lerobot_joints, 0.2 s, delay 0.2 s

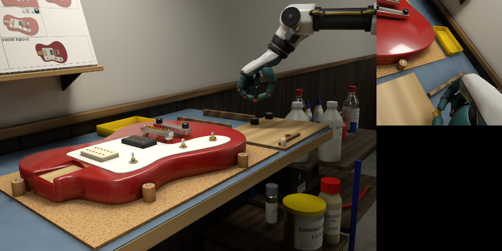R joints 8 60 79 69 -57 -18, 451 -589 86, 0 0 -100, 100 8 0, 3, tips 18 34 106, 18 58 108, 7 45 63, -10 43 56, -22 42 51. Torso joints 441. Base. Camera 343 369 258, 29 -93 -24, -96 -29 -4
{"j1.pos": 8.5, "j2.pos": 60.3, "j3.pos": 78.6, "j4.pos": 69.3, "j5.pos": -57.0, "j6.pos": -17.5, "grip.pos": 3, "thumb_x.pos": 17.6, "thumb_y.pos": 33.5, "thumb_z.pos": 106.5, "index_x.pos": 18.4, "index_y.pos": 57.9, "index_z.pos": 108.4, "middle_x.pos": 6.7, "middle_y.pos": 44.7, "middle_z.pos": 62.6, "ring_x.pos": -10.0, "ring_y.pos": 42.5, "ring_z.pos": 55.7, "little_x.pos": -21.8, "little_y.pos": 41.8, "little_z.pos": 50.8, "t1.pos": 441.2, "forward.pos": 0.0, "left.pos": 0.0, "turn_left.pos": 0.0}

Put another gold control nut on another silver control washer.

{"j1.pos": 8.4, "j2.pos": 59.2, "j3.pos": 86.9, "j4.pos": 66.0, "j5.pos": -60.6, "j6.pos": -12.8, "grip.pos": 0, "thumb_x.pos": 18.1, "thumb_y.pos": 40.3, "thumb_z.pos": 103.2, "index_x.pos": 19.6, "index_y.pos": 51.7, "index_z.pos": 104.7, "middle_x.pos": 6.7, "middle_y.pos": 44.8, "middle_z.pos": 63.3, "ring_x.pos": -10.5, "ring_y.pos": 42.1, "ring_z.pos": 56.2, "little_x.pos": -21.4, "little_y.pos": 41.8, "little_z.pos": 50.8, "t1.pos": 441.1, "forward.pos": -0.1, "left.pos": 0.1, "turn_left.pos": 0.0}
